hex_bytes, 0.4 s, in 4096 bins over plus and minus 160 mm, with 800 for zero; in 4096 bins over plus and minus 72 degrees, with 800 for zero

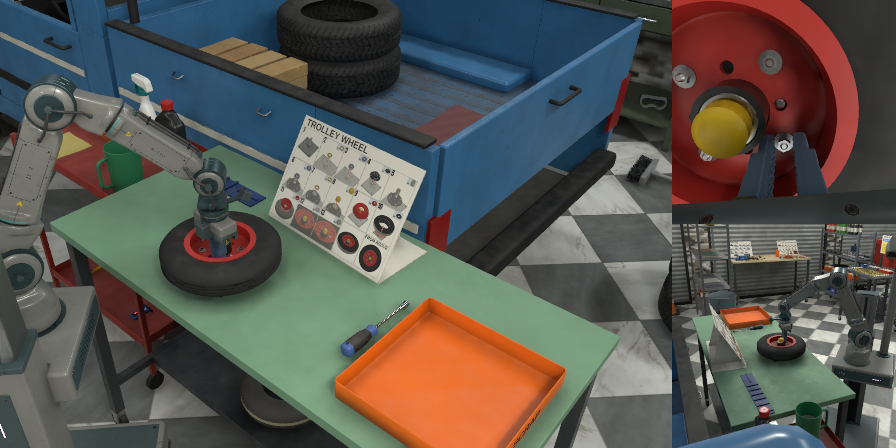R -270 985 1278, 0 100 0, 69 0 -72, 15. Base. Camera 1939, 1 57 82, 100 -1 0

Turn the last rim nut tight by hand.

7FC8037FE7FF7FD275DD1800800800
